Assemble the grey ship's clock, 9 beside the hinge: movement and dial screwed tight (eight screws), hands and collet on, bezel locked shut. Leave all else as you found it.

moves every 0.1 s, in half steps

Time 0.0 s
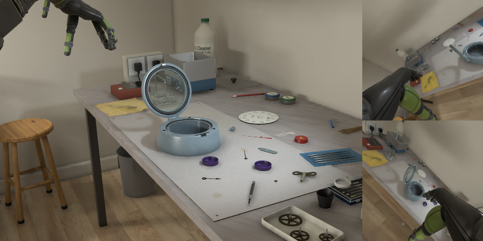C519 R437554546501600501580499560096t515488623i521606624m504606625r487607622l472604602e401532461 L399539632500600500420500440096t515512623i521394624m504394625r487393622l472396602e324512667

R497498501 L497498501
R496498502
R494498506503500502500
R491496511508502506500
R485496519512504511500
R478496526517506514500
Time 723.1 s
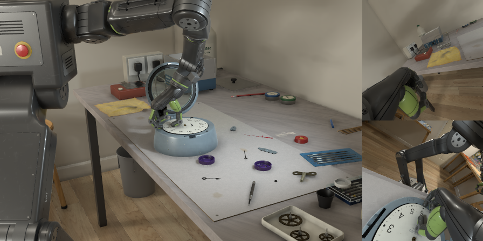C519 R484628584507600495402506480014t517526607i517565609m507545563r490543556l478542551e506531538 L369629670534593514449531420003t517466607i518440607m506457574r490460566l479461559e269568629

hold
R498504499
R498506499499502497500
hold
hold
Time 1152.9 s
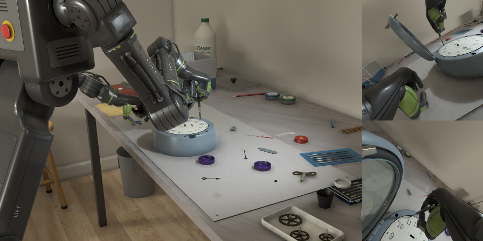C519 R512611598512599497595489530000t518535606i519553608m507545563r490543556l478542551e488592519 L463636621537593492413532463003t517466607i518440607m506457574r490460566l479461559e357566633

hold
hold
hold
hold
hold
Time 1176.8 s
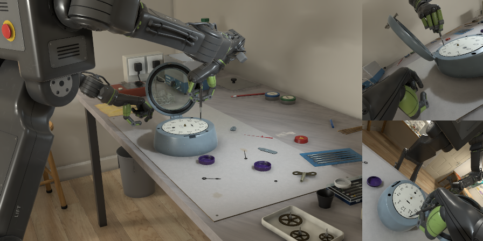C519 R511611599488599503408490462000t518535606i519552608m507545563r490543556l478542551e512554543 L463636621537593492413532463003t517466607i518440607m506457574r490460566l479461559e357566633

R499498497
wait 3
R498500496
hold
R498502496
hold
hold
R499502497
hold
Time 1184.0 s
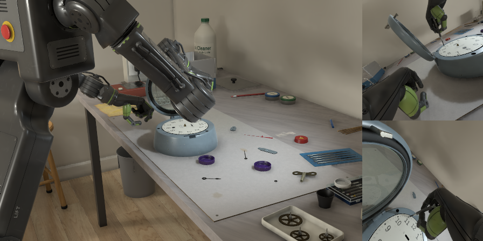C519 R513611598513599499586490551000t518535606i519553607m507545563r490543556l478542551e504583511 L463636621537593492413532463003t517466607i518440607m506457574r490460566l479461559e357566633

R498506499498550499500
R497506498498532499500e482504531
hold
hold
R501506496499502502500
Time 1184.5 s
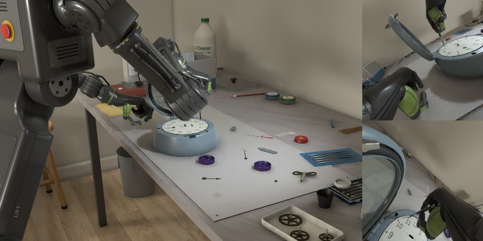C519 R513611598513599496594489533000t518535606i519553607m507545563r490543556l478542551e500584518 L463636621537593492413532463003t517466607i518440607m506457574r490460566l479461559e357566633

hold
hold
R499500497
R501494498498492499500
R501492498500454500500
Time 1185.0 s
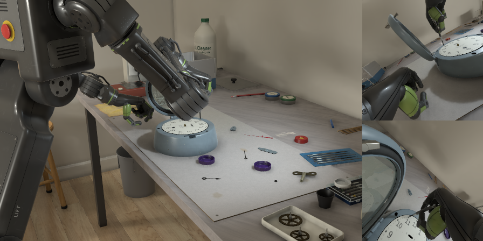C519 R513611598512599496592490539000t518536607i519553608m507545563r490543556l478542551e500584518 L463636621537593492413532463003t517466607i518440607m506457574r490460566l479461559e357566633

R501492498500416500500
R499492497502396501500
R499494497502392501500e567438415
R498494499502396501500
R499494502501400503500
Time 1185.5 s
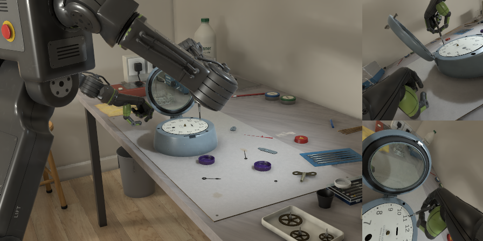C519 R512610598511599506522491597000t518536607i519553608m507545563r490543556l478542551e516572498 L463636621537593492413532463003t517466607i518440607m506457574r490460566l479461559e357566633

R499494502502410504500
R500494500503418502500
R500494500502422501500
R502494501502424501500
R499494502502424501500
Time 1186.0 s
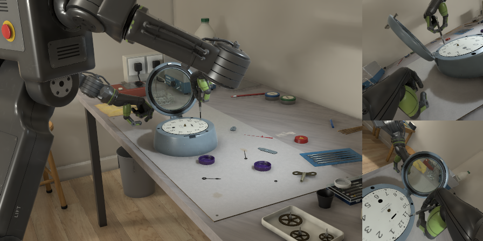C519 R513610599503599511450491586000t518536607i519553608m507545563r490543556l478542551e523560498 L463636621537593492413532463003t517466607i518440607m506457574r490460566l479461559e357566633

R497494501502420501500
R494494501502406501500
R494496501502398501500
R494496501502392501500
R496498499500392500500e473464631
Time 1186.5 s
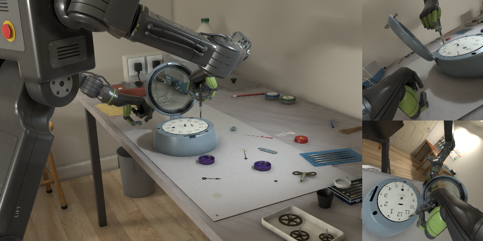C519 R511610599491599510401490512000t518536607i519553608m507545563r490543556l478542551e520559521 L463636621537593492412531463003t517466607i518440607m506457574r490460566l479461559e357566633

R496498499500392500500
R497496498498406499500
R495496497498446499500
R501496496499482497500
R502498494
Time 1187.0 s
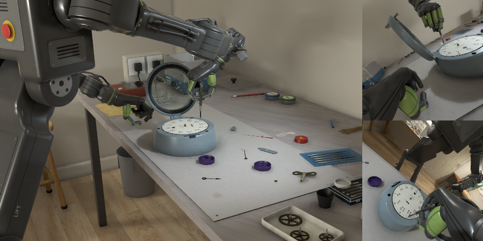C519 R511610599487599504409490459000t518536607i519553608m507545563r490543556l478542551e513552543 L463636621537593492413532463003t517466607i518440607m506457574r490460566l479461559e357566633

R501498496498500499500
Rt500510495i502490494
Rt500506497i502493496m500501499
Rt500505497i501494496
hold
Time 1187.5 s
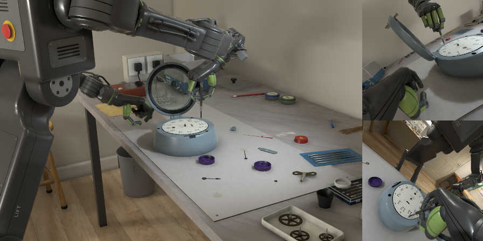C519 R511610599487599503409490460000t518535607i519553608m507545562r490543556l478542551e513552543 L463636621537593492413532463003t517466607i518440607m506457574r490460566l479461559e357566633

hold
Ri501494497
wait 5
Ri501495497m500500501
Rt501505498i501496498
hold
Rt501504498m500499501r499500501l500500501
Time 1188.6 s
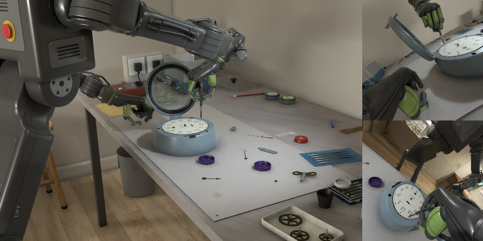C519 R511610599487599503409490460000t518535607i519553608m507545563r490543556l478542551e513552543 L463636621537593492413532463003t517466607i518440607m506457574r490460566l479461559e357566633

hold
Rt500504498m500499501r500499501
R498498496501504498500i500497498m500500501r500499501l501499501
R500498486502522497500m500500502
R502498472502544497500e542514420
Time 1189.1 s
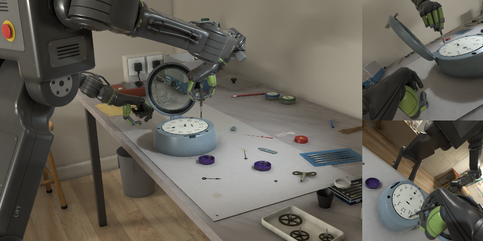C519 R511610597490599505405492470000t517535606i519553608m507544565r490542558l478541552e515553539 L463636621537593492413532463003t517466607i518440607m506457574r490460566l479461559e357566633

R504496465503556499500i501496498
R506496466502560501500
R507498468502562501500t501505498
R506498470500562500500t501504498m500500499l500501500
R506496470500562500500
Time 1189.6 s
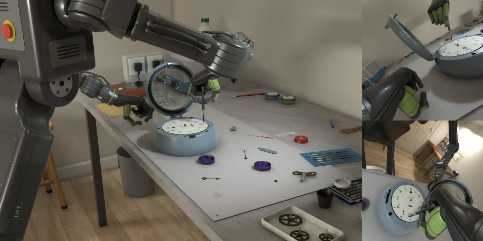C519 R513610589495599510404492526000t518535606i519553608m507544565r490542558l478541552e524557512 L463636621537593492413532463003t517466607i518440607m506457574r490460566l479461559e357566633

R506496470500562500500e512494407
R504498469502562501500m500500501l501500501e508488412
R504498469502562501500e503484416
R506498470500562500500r500500501
R506498470500560500500
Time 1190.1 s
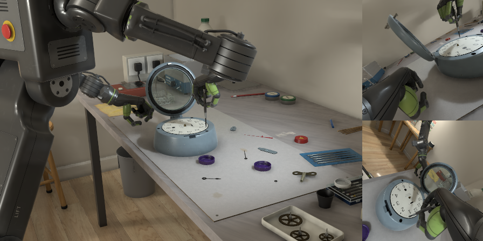C519 R516610581502599512435492575000t518535606i519553608m507544566r490542558l479541553e525553488 L463636621537593492413532463003t517466607i518440607m506457574r490460566l479461559e357566633

R506498470500560500500
R504498472500558500500
R502502479502546501500r500500499
R499508487502532501500t501505498i501495497m500500499r500500498l500500499
R497506493500516500500m500500498l500500498
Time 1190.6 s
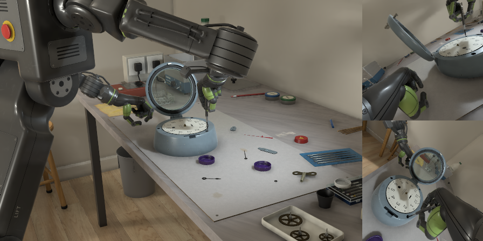C519 R517611575506599511470491595000t518535606i520553608m507544565r490542558l478541552e524548475 L463636621537593492412532463003t517466607i518440607m506457574r490460566l479461559e357566633

Rt500503499i500497498m500500499r500500499l500500499
Rr500500501l500500501
Rm500500501
R498498499
R497502501
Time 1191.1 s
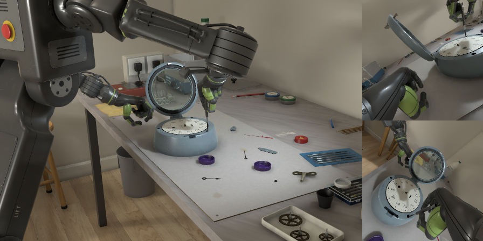C519 R517611575506599511471491595000t517535607i519553608m507544565r490542558l478541553e524548474 L463636621537593492412532463003t517466607i518440607m506457574r490460566l479461559e357566633

R497508501
R497516501
R498522499
R497528498
R497532498
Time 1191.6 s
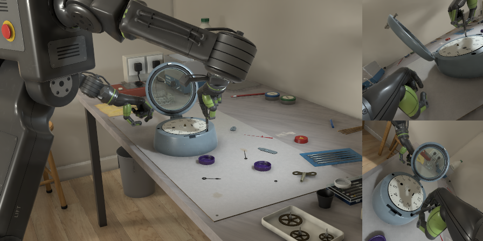C519 R517617575506599511471491595000t517535607i519553608m507544565r490542558l478541553e523550475 L463636621537593492412532463003t517466607i518440607m506457574r490460566l479461559e357566633

R497532501
R498532499
R498532499
R497530498
R497518498t500503499i500498500m500500501
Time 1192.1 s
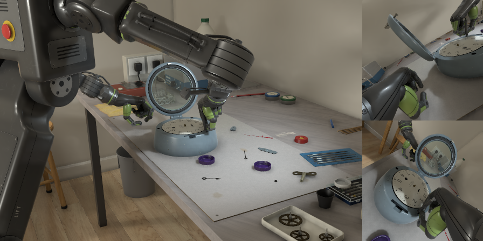C519 R517626576506599511471491595000t518537606i519551607m507544565r490542558l478541553e522554477 L463636621537593492412531463003t517466607i518440607m506457574r490460566l479461559e357566633

Ri500497499
Rt501504498i501496498m500500499r500500499l501500499
R495500497t501504498r500501498
R498498499i501495497m500501498l500500498
Rt501504498
Rt501505498i501494497
Rm500500499
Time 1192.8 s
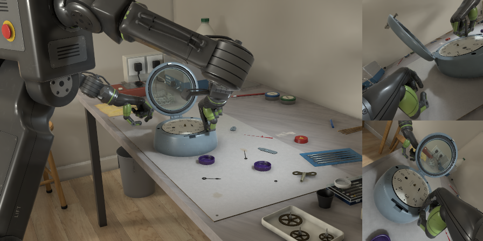C519 R517626576506599511471491595000t518539605i520550607m507545563r490543556l478541551e522555477 L463636621537593492413532463003t517466607i518440607m506457574r490460566l479461559e357566633

R498498499
hold
Ri501494497r500500499
hold
hold
R495498497t501503498i500496497m500500501r500500501l500500501
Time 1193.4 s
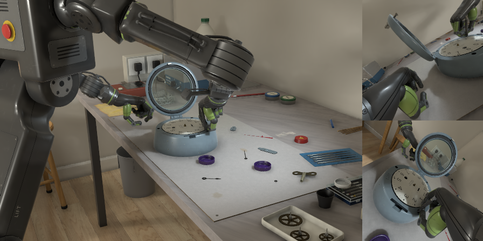C519 R518626576506599511471491595000t518539606i521550607m507545563r490543556l478541551e522555477 L463636621537593492412531463003t517466607i518440607m506457574r490460566l479461559e357566633

R492498494t500497500i499503499m499499505r500498504l501500503
Rt500492501i498511501m499497508r500497508l501498507
Rt500491502i498513501m500499508r500499505l501499505
Rt500494501i498510501m500500506r500500503
Rm500501504r500500502l500500502
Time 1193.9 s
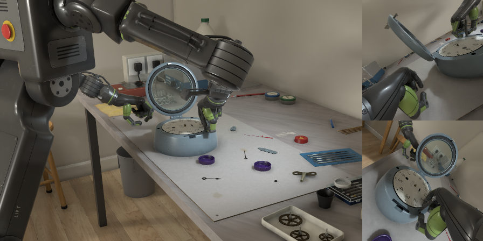C519 R517626575506599511471491595008t518531607i518564608m506543573r490541563l479540557e522555477 L463636621537593492413532463003t517466607i518440607m506457574r490460566l479461559e357566633

Ri499500500
Rr500500502
Rr500500502l500500501
hold
hold
Rt500501500l501499501
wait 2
R497492498t500498500i500502500
R497486498
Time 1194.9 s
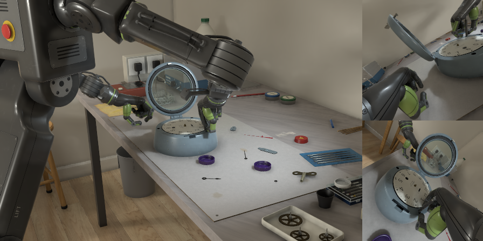C519 R517626575506599511471491595008t518531607i518564608m506544574r490540566l479539560e522554477 L463636621537593492412532463003t517466607i518440607m506457574r490460566l479461559e357566633

R498480499
R499480502
R499486502
hold
hold
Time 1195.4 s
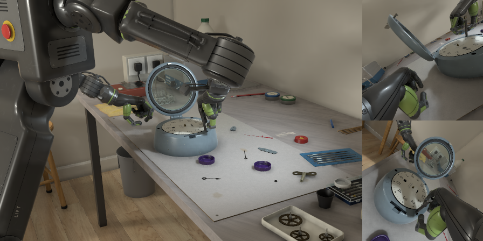C519 R517623575506599511471491595011t518529607i518565608m506544574r490540566l479539560e522553476 L463636621537593492412532463003t517466607i518440607m506457574r490460566l479461559e357566633

hold
hold
hold
R497498501
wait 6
R491498499494500494500
R487498498489502488500
R485496497488502485500
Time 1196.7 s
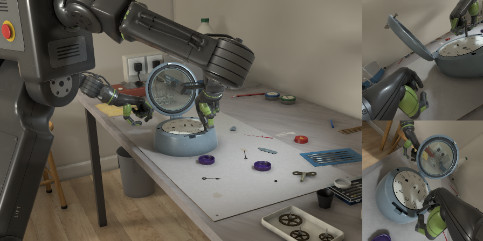C519 R516623575512599506471498596011t518529607i518565608m506544574r490540566l479539560e522554477 L463636621537593492412532463003t517466607i518440607m506457574r490460566l479461559e357566633

R487496498490502486500
R491496499494502491500
hold
hold
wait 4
Rt500505500i500494500
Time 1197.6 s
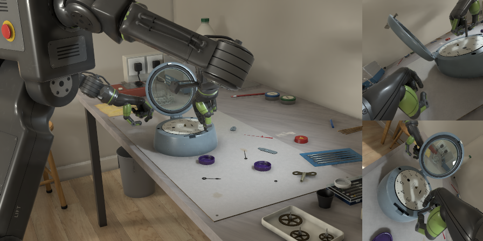C519 R515623575517599502473503596011t518529607i518565608m506544574r490540566l479539560e522555479 L463636621537593492413532463003t517466607i518440607m506457574r490460566l479461559e357566633

hold
R497498498i501494500
Ri501494500
Rt500501500i501494500
Rt500502500i501494500
